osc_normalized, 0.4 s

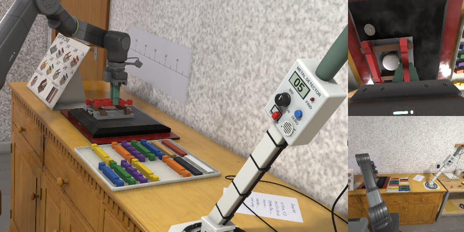R 642 270 104, 0 0 -100, 2 -100 0, 15. Base. Camera -39 -1327 559, 49 83 -27, 87 -48 10

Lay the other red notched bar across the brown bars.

[0.000, 0.004, -0.023, 0.000, 0.000, 0.000, 0.85, 0.000, 0.000, 0.000]
